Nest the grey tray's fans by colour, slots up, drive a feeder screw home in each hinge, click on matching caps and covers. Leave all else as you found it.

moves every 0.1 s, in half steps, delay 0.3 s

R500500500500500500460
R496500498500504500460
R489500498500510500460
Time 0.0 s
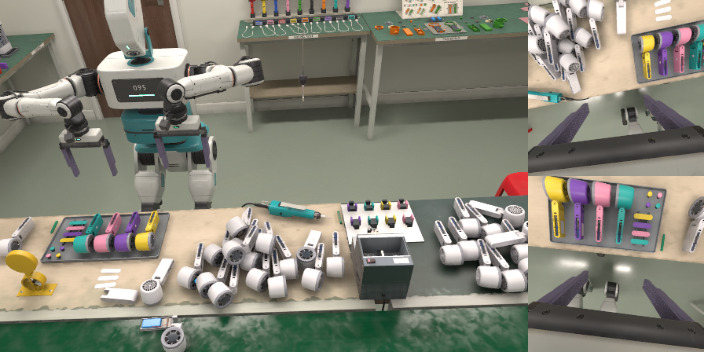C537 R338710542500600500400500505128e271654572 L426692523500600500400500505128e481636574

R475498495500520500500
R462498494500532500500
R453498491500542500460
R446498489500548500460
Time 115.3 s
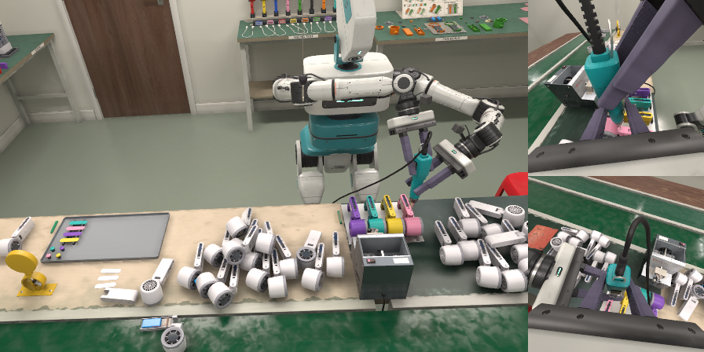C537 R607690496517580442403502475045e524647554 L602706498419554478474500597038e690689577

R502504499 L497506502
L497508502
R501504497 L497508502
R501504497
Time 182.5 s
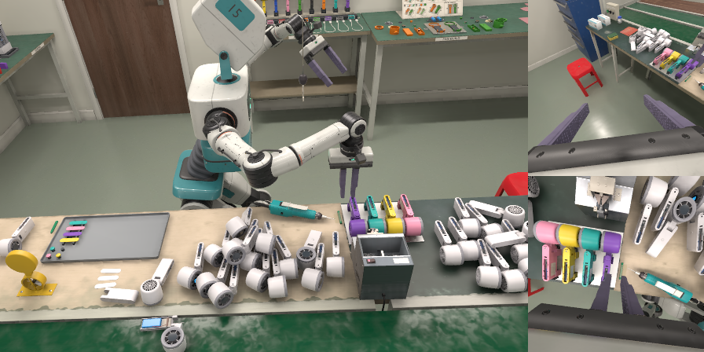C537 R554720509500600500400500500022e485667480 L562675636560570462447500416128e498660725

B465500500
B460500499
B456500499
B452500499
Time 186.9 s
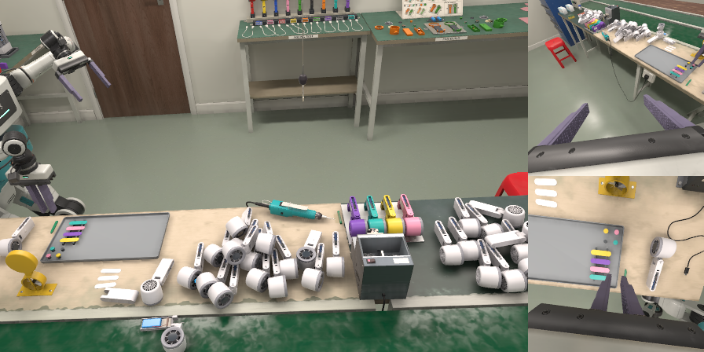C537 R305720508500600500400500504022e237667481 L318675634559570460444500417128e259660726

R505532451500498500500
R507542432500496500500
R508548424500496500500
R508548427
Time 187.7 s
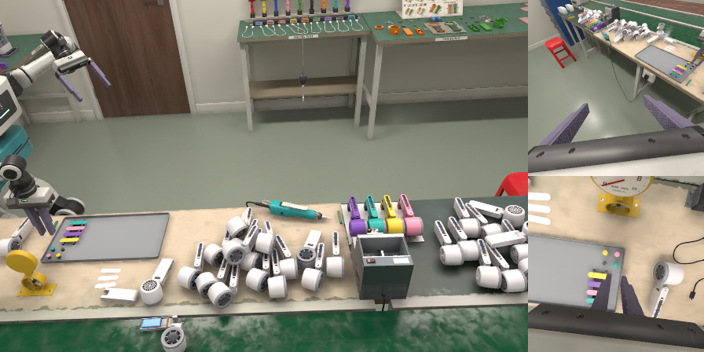C537 R308733488500600500400500501022e234672479 L318675634558570460444500417128e259660726

hold
hold
hold
hold
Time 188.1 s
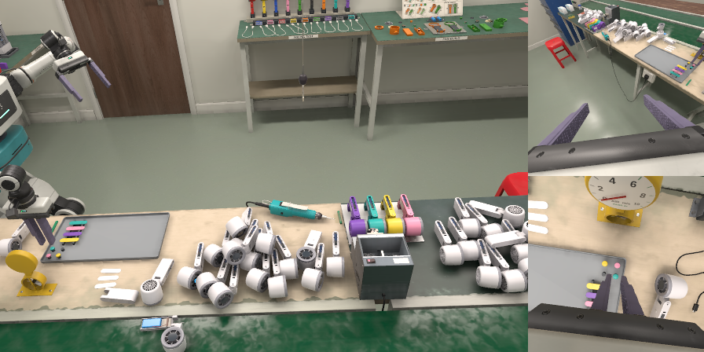C537 R308735485500600500400500500022e234673479 L318675634558570460444500417128e259660726

hold
R500508500
R500518500
R500530500
R501534502
R499530503
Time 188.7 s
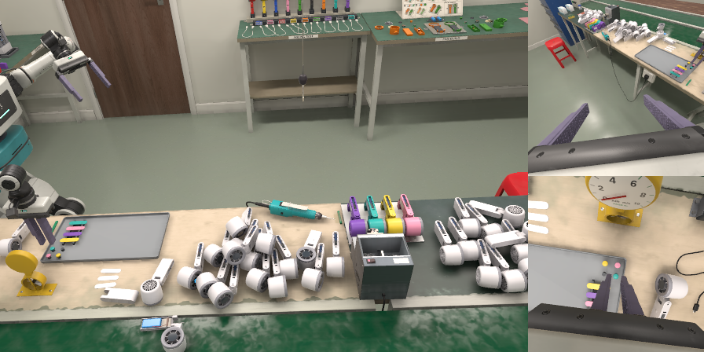C537 R308735485500600500400500500022e234673479 L318675634558570460444500417128e259660726

R498520501
R499510498
hold
hold
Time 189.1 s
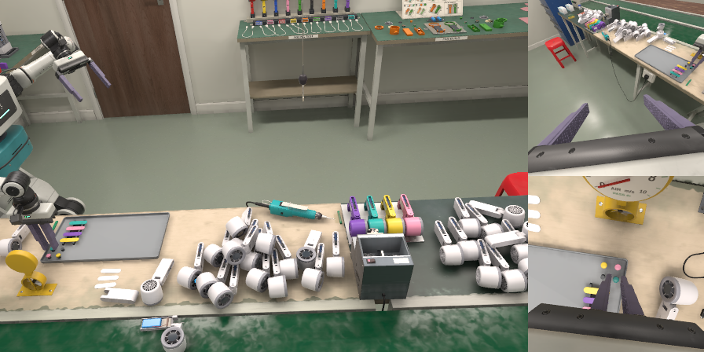C537 R308742485500600500400500500022e234675479 L318675634558570460444500417128e259660726

R501500502500500500496
hold
R500500500
hold
R500500500501500502496
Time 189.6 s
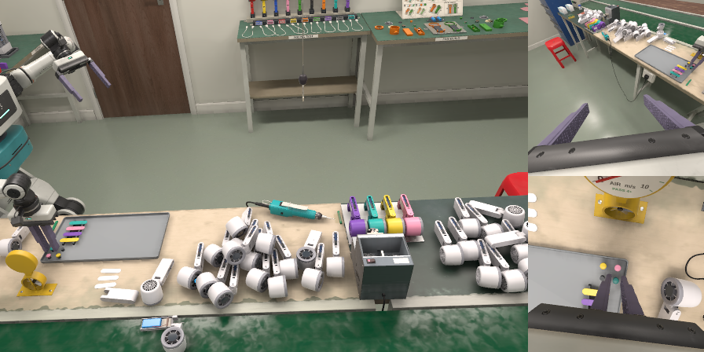C537 R308743485500600500400500500022e234675479 L318675634558570460444500417128e259660726

hold
R500500500500500500496
hold
R500500500500500500497
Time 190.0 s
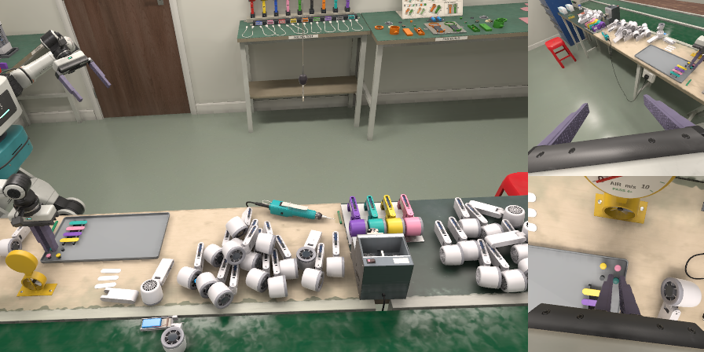C537 R308743485499600500400499500014e234675479 L318675634558570460444500417128e259660726

R500500500500500500497
R500500500500500500497
R500500500500500500497
R500500500500500500497
R500500500500500500497
R500500500500500500497
R500500500500500500506
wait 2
R500484500
R500464500
R501434502
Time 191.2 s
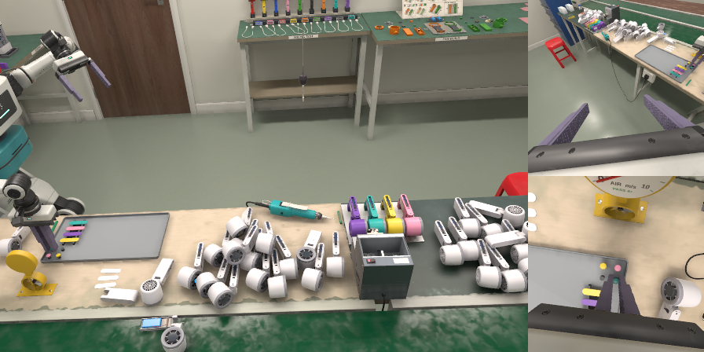C537 R308743485500600500400500500014e234675479 L318675634558570460444500417128e259660726

R501416509e503470505
R501426540
R504446573
R505466591
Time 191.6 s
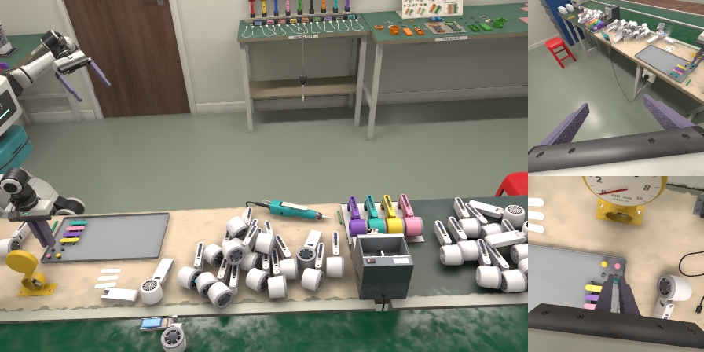C537 R309733486500600500400500500014e234671479 L318675634558570460444500417128e259660726

R506476593
R504486573
R502492545
R500496522
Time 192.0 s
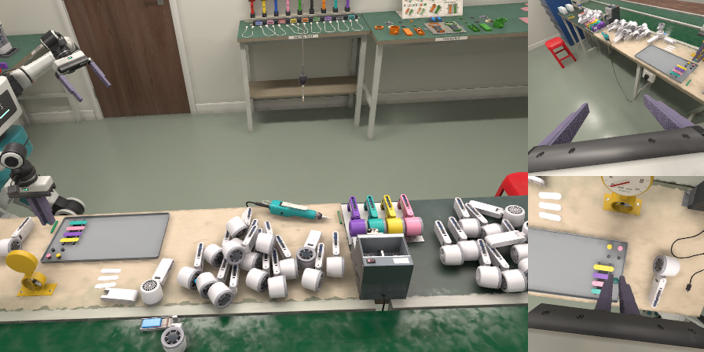C537 R309722501500600499400500500014e239667482 L318675634558570460444500417128e259660726

hold
hold
hold
hold
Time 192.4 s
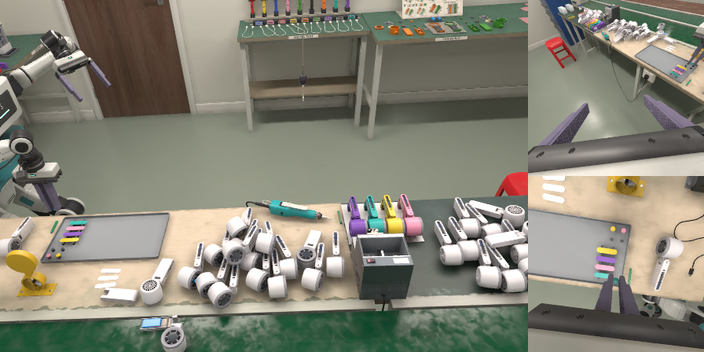C537 R310720510500600500400500500014e241667483 L318675634558570460444500417128e259660726

hold
B502500500
B506500500
B511500500
B516500500
B521500501
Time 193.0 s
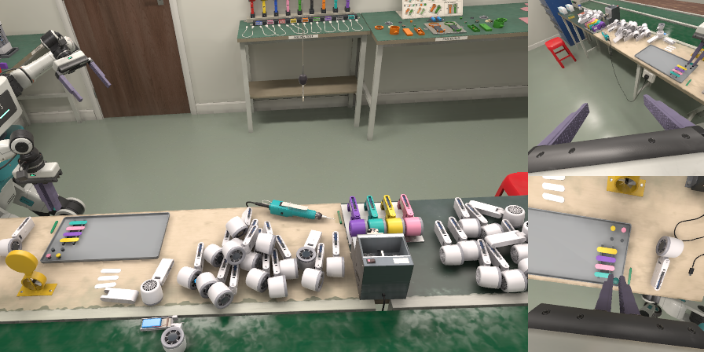C537 R310720510500600500400500500014e242667483 L319675634559570460444500417128e260660726

B525500501
B529500501
B533500500
B538500500
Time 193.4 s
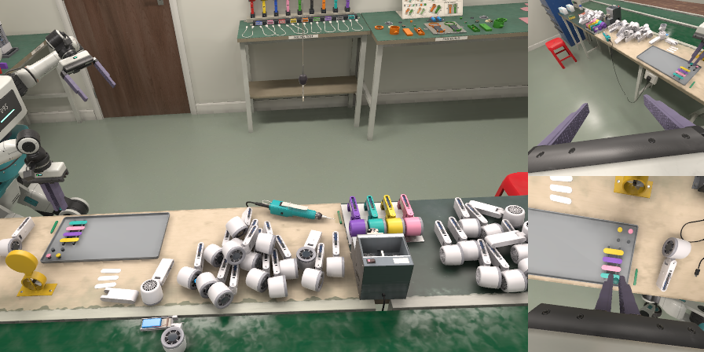C537 R318720510500600500400500500014e251667483 L326675634559570460444500417128e268660726

B542500501
B545500501
B549500501
B552500501
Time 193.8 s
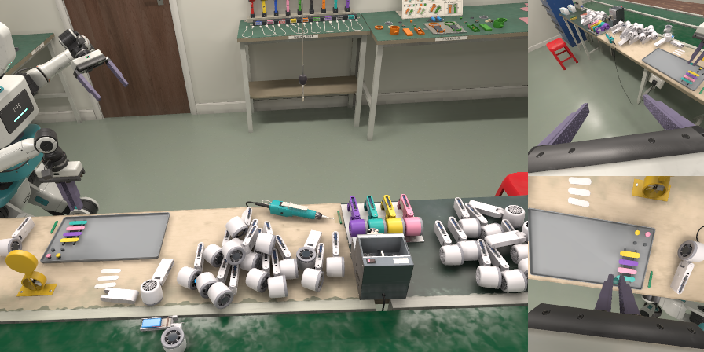C537 R333720509500600500400500500014e267667483 L341675633559570460444500417128e284660725

B555500501
B559500501
B562500501
B564500501
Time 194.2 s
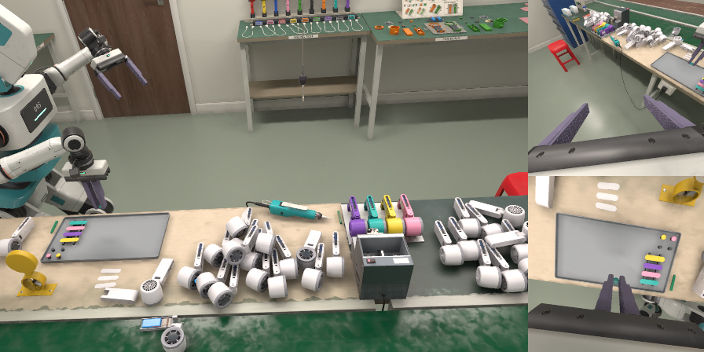C537 R356720509500600500400500500014e290667482 L363675633559570460444500417128e306660725

B566500501
B568500502
B570500502
B572500501
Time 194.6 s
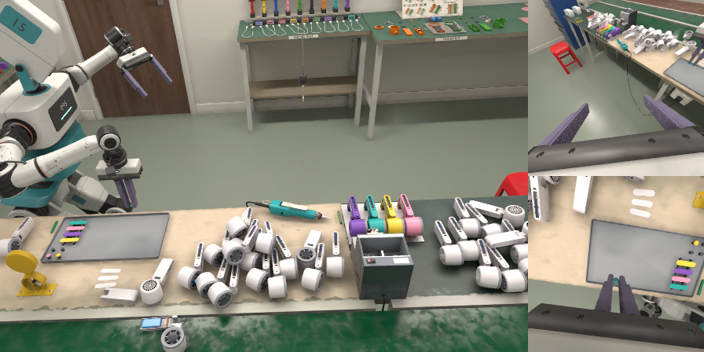C537 R383720509500600500400500499014e319667482 L390675633559570460444500417128e334660725

B573500501
B574501501
B574501502
B575500502
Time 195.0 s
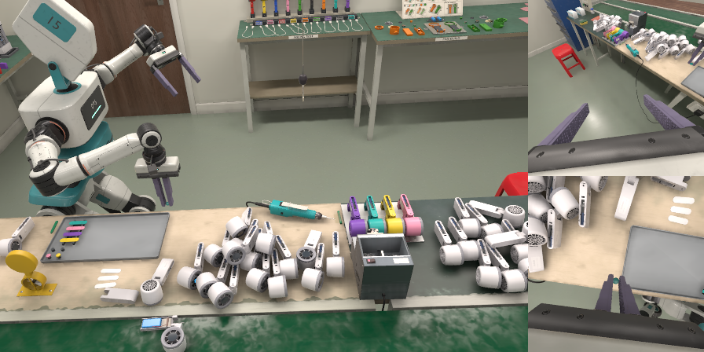C537 R414720509500600500400500499014e350667482 L421675633559570461445500417128e364660724

B575500502
B575500501
B575500501
B574500501
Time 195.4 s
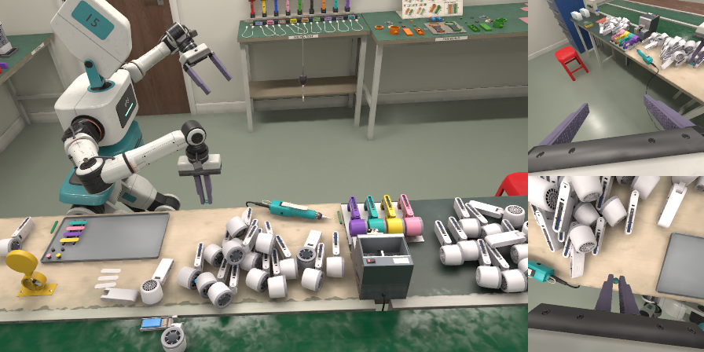C537 R448720509500600500400500498014e384667482 L454675634559570461445500416128e396660724

B573500501
B571500501
B569500502
B568500502
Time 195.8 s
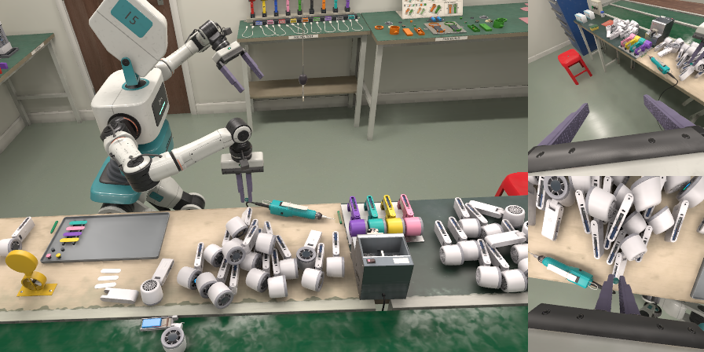C537 R481720509500600500400500498014e417667482 L486675634559571461445500416128e429660724

B566500501
B564500501
B561500501
B558500501
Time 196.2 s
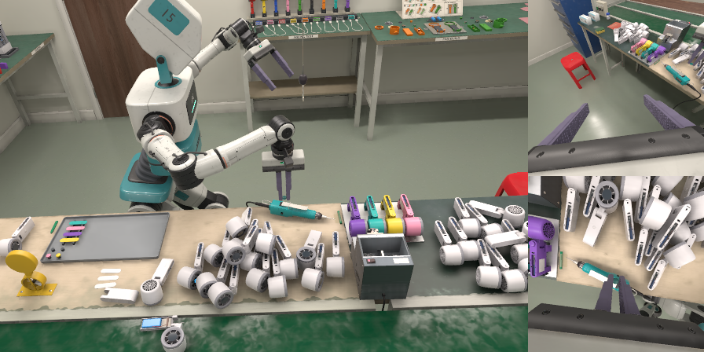C537 R511720510500600500400500498014e447667482 L516675634560570461446500416128e458660724

B554500501
B551500501
B548500501
B545500501
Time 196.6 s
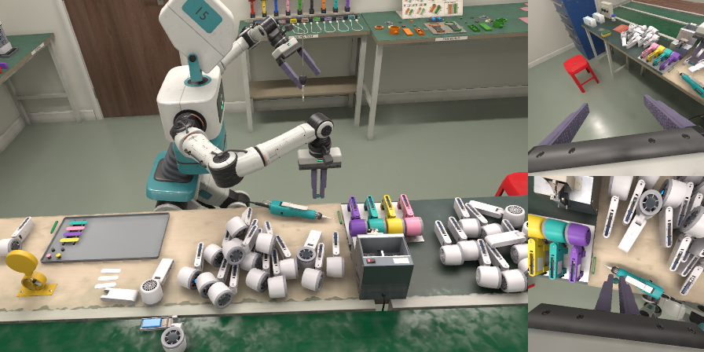C537 R538720510500600500400500497014e473667482 L543675634560571462446500416128e483660725

B541500501
B536500501
B532500501
B528500500
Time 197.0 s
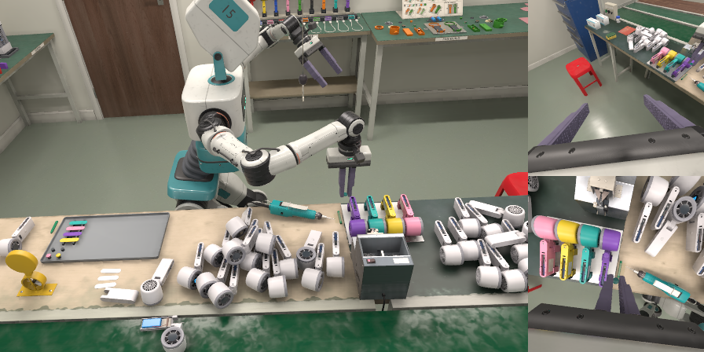C537 R559720511500600500400500497014e493667482 L563675635560571462446500416128e503660725

B524500500
B519500500
B515500501
B510500500
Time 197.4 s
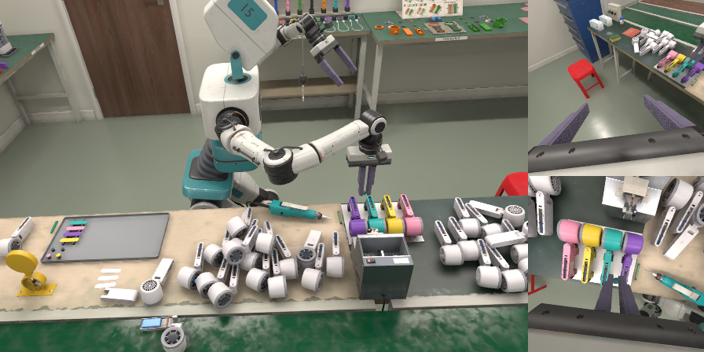C537 R572720511499600500400499497014e506667482 L577675635560571462446500416128e515660725

B506500500
hold
hold
hold
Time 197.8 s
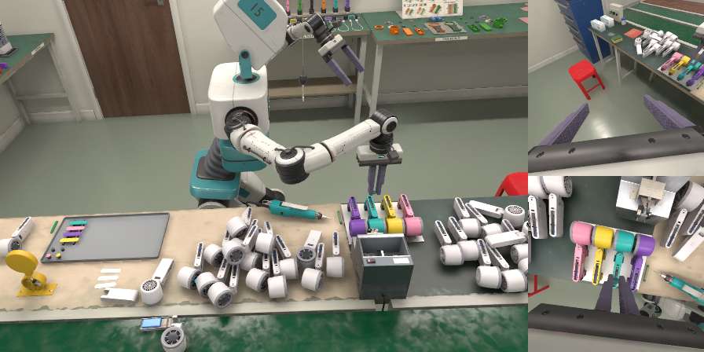C537 R578720511499600500400499497014e511667482 L582675635560571462446500416128e519660725

R498504489500500500490
R497510475500502500500
R494518456500504500500
R492522442500504500500
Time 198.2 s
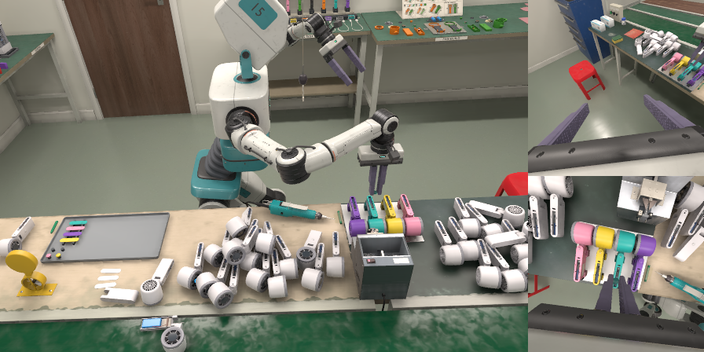C537 R578720511500600500400500497014e511667482 L582675635560570462446500416128e520660725

R493518451500504500500
R497512468
R499506484
hold
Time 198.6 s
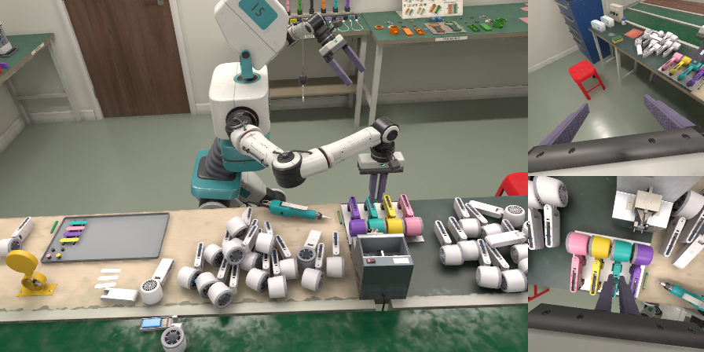C537 R577724501500600500400500499013e506669479 L583675635560570462446500416128e520660725

hold
hold
hold
hold
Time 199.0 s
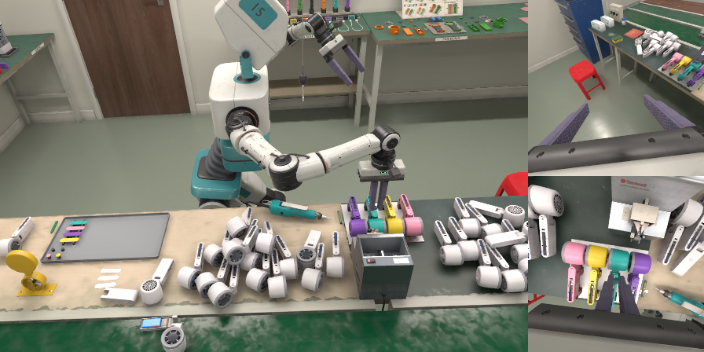C537 R577725498500600500400500500013e506670479 L583675635560570462447500416128e520660725

hold
R501510502
R503522501
R503528501
R503528501
R500524500
R500520500
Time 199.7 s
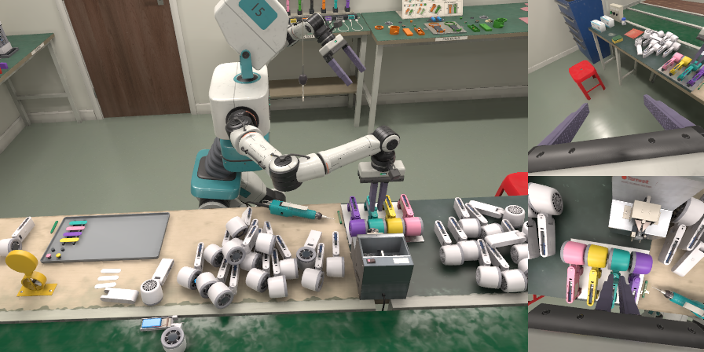C537 R577727498499600500400499500013e506670479 L583675635560570462446500416128e520660725

R500518500
R500518500
R500526500500500500500
R500530500
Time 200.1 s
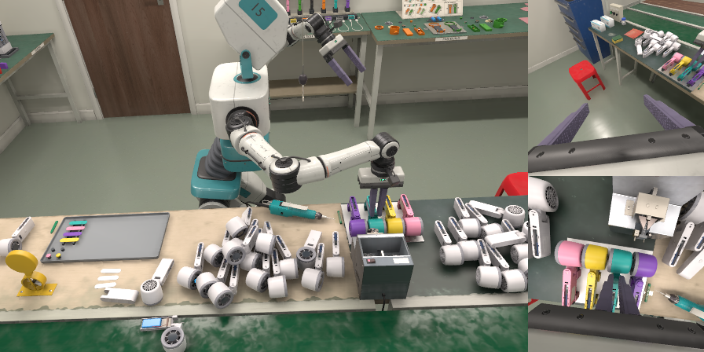C537 R577733498500600500400500500013e506672478 L583675635560570462446500416128e520660725

R500532500
hold
hold
R500524500
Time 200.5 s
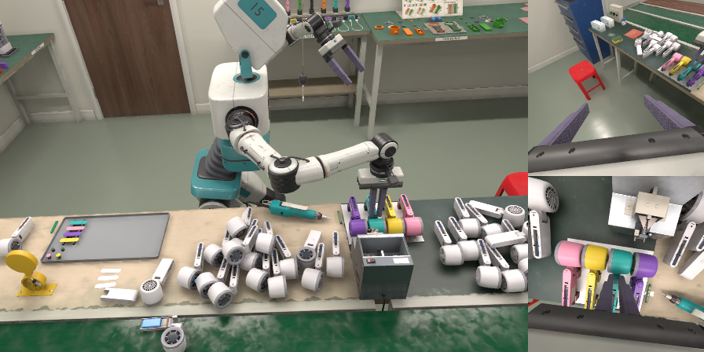C537 R577733498501600500400501500013e505672478 L582675635560570462446500416128e520660725

R500516500
R500508500
R500502500500500500510
R500500500500500500509
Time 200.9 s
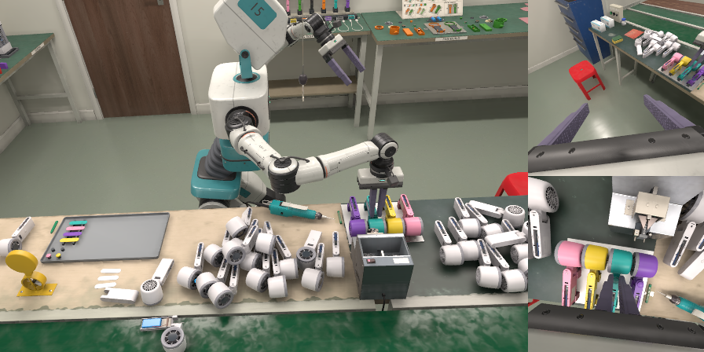C537 R577733498501600500400501500013e505672478 L582675635560570462446500416128e520660725

hold
hold
hold
hold
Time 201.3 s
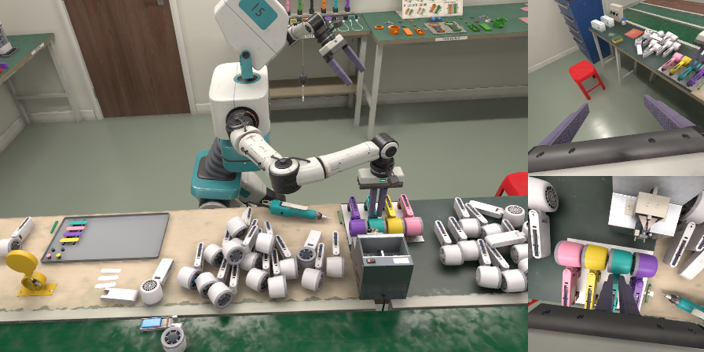C537 R577733498500600500400500500013e505672478 L583675635560570462447500416128e520660725

hold
hold
R500498500
R500488500
